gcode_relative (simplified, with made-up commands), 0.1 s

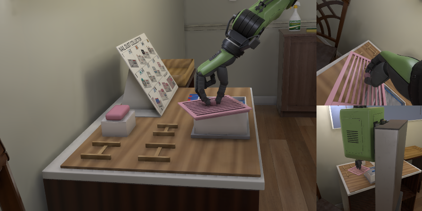R 285 -343 939, -2 1 -100, 85 -52 -2, 11, tips 15 33 124, 24 61 125, 6 58 125, -10 43 56. Base. Camera 896 444 1238, -46 -83 -30, -86 50 -6

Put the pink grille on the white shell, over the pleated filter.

G91 G1 X-0.6 Y-0.2 Z0.4 A0.0 B0.0 C0.0 S0.0
M100 (base) 0.0 0.0 -2.8
